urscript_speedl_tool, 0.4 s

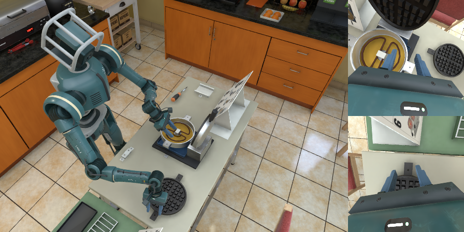R -89 1281 536, -8 94 -32, -97 1 26, 50. L 1 1158 942, 60 78 -17, -30 2 -95, 48. Base. Camera 1358, 1 74 68, 100 -1 0

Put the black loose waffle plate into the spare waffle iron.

speedl(in_tool([0.000, 0.005, 0.046, -0.18, -0.16, 0.56]), a=5) # right
rq_move(139) # right
speedl(in_tool([0.000, 0.000, 0.000, 0.00, 0.00, 0.00]), a=5) # left
rq_move(143) # left
set_base([0.000, 0.000, 0.000])
